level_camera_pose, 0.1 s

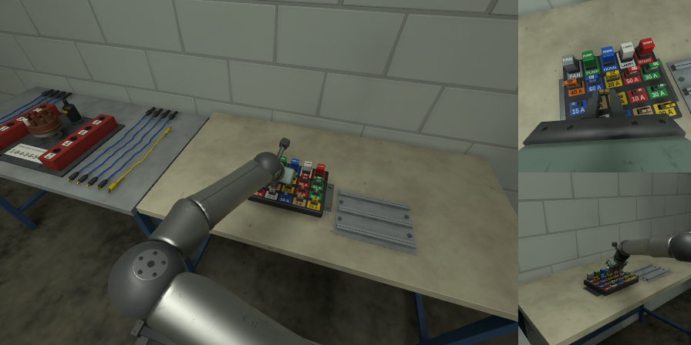R 78 592 568, 26 76 59, 91 1 -41, 18. Base. Camera 689, 0 71 70, 100 0 0
R519648392526576559591501459018 B500500500

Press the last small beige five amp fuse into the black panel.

R515653392522571567595500469000
